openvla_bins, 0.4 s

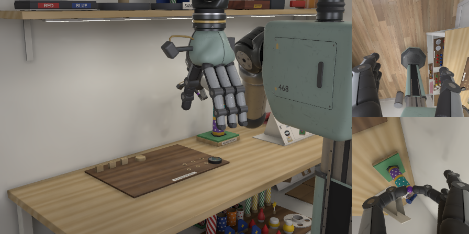R 102 -100 1936, 11 56 82, -51 -68 53, 8, tips 0 -15 129, 23 78 145, 0 11 130, -23 78 145. L 59 -13 789, 0 97 25, -50 -22 84, 126, tips 0 76 145, 23 -74 147, 0 -74 147, -23 -74 147. Base. Camera 634, 0 -97 -25

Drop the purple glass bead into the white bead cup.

145 121 139 136 172 190 0 128 128 128 128 128 128 128 128 128 128 128 128 128 128 128 128 128 128 255 128 128 128 128 128 128 128 128 128 128 128 128 128 128 128
